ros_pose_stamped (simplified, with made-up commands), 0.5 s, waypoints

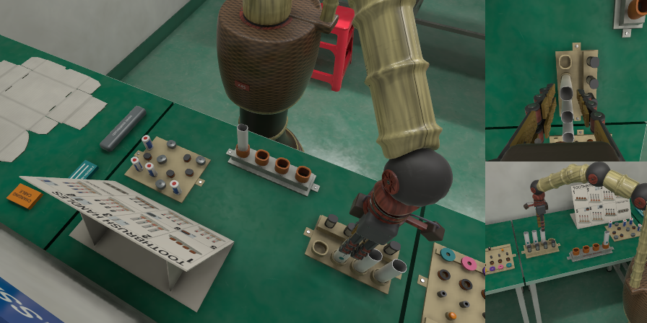R 600 523 156, 0 0 -100, -100 -5 0, 39. Base. Camera 895 424 787, -47 -29 -84, -50 86 -2
pose: {position: {x: 0.6003, y: 0.5233, z: 0.1562}, orientation: {x: 0.726, y: -0.688, z: -0.001, w: 0.002}}
gripper: {position: 0.0385}
base: {forward: 0.0000, left: 0.0000, turn_left: 0.000}

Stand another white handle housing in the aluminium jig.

pose: {position: {x: 0.6003, y: 0.5233, z: 0.1227}, orientation: {x: 0.726, y: -0.688, z: -0.001, w: 0.001}}
base: {forward: 0.0001, left: 0.0002, turn_left: 0.000}
